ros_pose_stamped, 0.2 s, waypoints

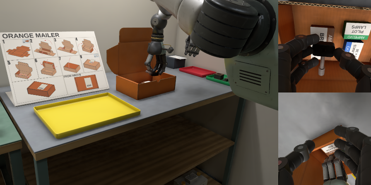R 585 -182 193, 16 13 -98, -92 37 -10, 32, tips 0 -26 145, 23 24 147, 0 24 147, -23 24 147. L 625 -5 96, 0 2 -100, -15 99 2, 34, tips 0 24 144, 23 -17 146, 0 -27 147, -23 -17 146. Base. Camera -260 649 367, 79 -51 -33, -53 -85 5
right_pose: {position: {x: 0.5850, y: -0.1816, z: 0.1928}, orientation: {x: -0.560, y: 0.822, z: 0.009, w: 0.103}}
right_gripper: {position: 0.0317}
right_thumb: {thumb_x: 0.0000, thumb_y: -0.0257, thumb_z: 0.1450}
right_index: {index_x: 0.0230, index_y: 0.0242, index_z: 0.1470}
right_middle: {middle_x: 0.0000, middle_y: 0.0238, middle_z: 0.1468}
right_ring: {ring_x: -0.0230, ring_y: 0.0238, ring_z: 0.1469}
left_pose: {position: {x: 0.6252, y: -0.0053, z: 0.0960}, orientation: {x: 0.073, y: -0.997, z: -0.011, w: 0.000}}
left_gripper: {position: 0.0335}
left_thumb: {thumb_x: 0.0000, thumb_y: 0.0241, thumb_z: 0.1442}
left_index: {index_x: 0.0230, index_y: -0.0172, index_z: 0.1457}
left_middle: {middle_x: 0.0000, middle_y: -0.0271, middle_z: 0.1469}
left_ring: {ring_x: -0.0230, ring_y: -0.0166, ring_z: 0.1456}
base: {forward: 0.0000, left: 0.0000, turn_left: 0.000}

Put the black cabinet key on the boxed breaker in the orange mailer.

right_pose: {position: {x: 0.5853, y: -0.1799, z: 0.1930}, orientation: {x: -0.560, y: 0.822, z: 0.008, w: 0.103}}
right_thumb: {thumb_x: 0.0000, thumb_y: -0.0258, thumb_z: 0.1450}
right_index: {index_x: 0.0230, index_y: 0.0243, index_z: 0.1470}
right_middle: {middle_x: 0.0000, middle_y: 0.0239, middle_z: 0.1468}
right_ring: {ring_x: -0.0230, ring_y: 0.0239, ring_z: 0.1469}
left_pose: {position: {x: 0.6259, y: -0.0073, z: 0.0631}, orientation: {x: 0.075, y: -0.997, z: -0.008, w: -0.002}}
left_gripper: {position: 0.0185}
left_thumb: {thumb_x: 0.0000, thumb_y: 0.0189, thumb_z: 0.1428}
left_index: {index_x: 0.0230, index_y: -0.0178, index_z: 0.1458}
left_middle: {middle_x: 0.0000, middle_y: -0.0171, middle_z: 0.1450}
left_ring: {ring_x: -0.0230, ring_y: -0.0165, ring_z: 0.1456}
base: {forward: 0.0000, left: -0.0001, turn_left: 0.000}
